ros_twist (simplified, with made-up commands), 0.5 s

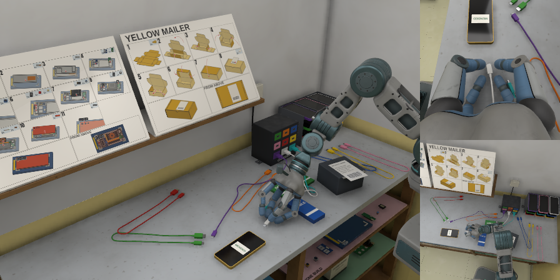R 465 364 27, -15 68 -72, 81 -33 -48, 33, tips 0 -26 157, 26 0 158, 0 26 155, -26 0 155. Base. Camera -368 1014 854, 78 -41 -47, -47 -88 -1

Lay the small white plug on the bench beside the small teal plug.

twist: {linear: {x: 0.006, y: -0.021, z: 0.066}, angular: {x: 0.00, y: 0.00, z: 0.00}}
gripper: {position: 0.047}
thumb: {thumb_x: 0.000, thumb_y: 0.000, thumb_z: 0.000}
index: {index_x: 0.000, index_y: 0.000, index_z: 0.000}
middle: {middle_x: 0.000, middle_y: -0.006, middle_z: 0.001}
ring: {ring_x: 0.002, ring_y: 0.000, ring_z: 0.003}
cmd_vel: {linear: {x: 0.000, y: 0.000}, angular: {z: 0.000}}
